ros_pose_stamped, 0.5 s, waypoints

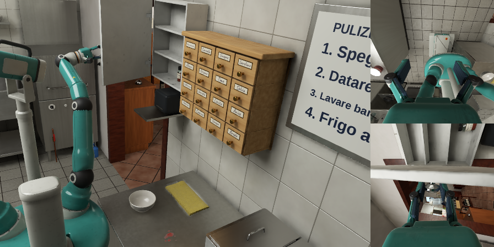R 440 -458 1605, 2 -98 20, 1 -20 -98, 34. L 415 197 1323, 0 0 -100, 0 -100 0, 96. Camera -1155 73 1943, 75 -52 -41, -54 -84 8
right_pose: {position: {x: 0.4400, y: -0.4584, z: 1.6047}, orientation: {x: -0.007, y: 0.632, z: -0.775, w: 0.010}}
right_gripper: {position: 0.0340}
left_pose: {position: {x: 0.4149, y: 0.1970, z: 1.3228}, orientation: {x: -1.000, y: 0.000, z: 0.000, w: 0.000}}
left_gripper: {position: 0.0960}

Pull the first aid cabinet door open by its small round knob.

right_pose: {position: {x: 0.4785, y: -0.4489, z: 1.6043}, orientation: {x: -0.009, y: 0.615, z: -0.788, w: 0.015}}
right_gripper: {position: 0.0286}
left_pose: {position: {x: 0.4149, y: 0.1970, z: 1.3227}, orientation: {x: -1.000, y: 0.000, z: 0.000, w: 0.000}}
